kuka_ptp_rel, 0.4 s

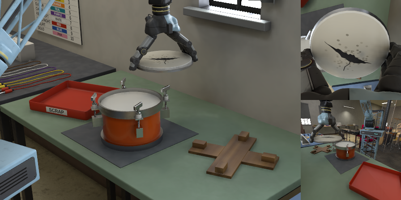R joints 0 47 -4 68 2 64 29, 897 -39 1017, 2 -2 -100, 84 -53 3, 152, tips 0 -116 159, 30 108 166, 0 113 164, -30 109 166. Torso joints 496. Camera -557 -877 1555, 79 49 -37, 52 -86 -3

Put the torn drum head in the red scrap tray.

PTP_REL {A1 -6.79, A2 -0.49, A3 -0.48, A4 0.93, A5 0.35, A6 -0.27, A7 8.74}
